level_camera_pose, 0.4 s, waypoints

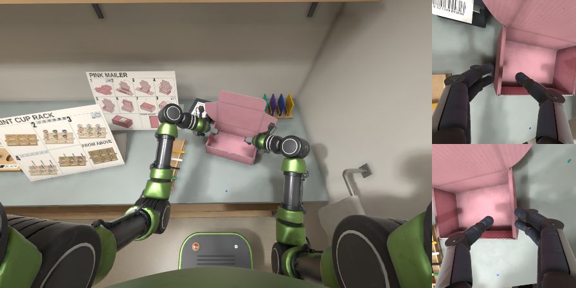R 177 684 421, -6 89 46, 93 22 -29, 36, tips 0 -27 146, 12 26 147, -12 26 147. L -35 685 489, 29 89 34, 94 -20 -29, 37, tips 0 28 145, 12 -26 147, -12 -26 147. Base. Head 0 58. Camera 800, 0 85 53, 100 0 0
R544671355494589546593522471036t500500500i500500500m500500500 L491671372529589534594480471037t500500500i500500500m500500500 B500500500 E500500

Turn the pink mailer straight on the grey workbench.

R548674351491587548592526471036i500501500 L488674370535588533592474471038i500498500m500499500
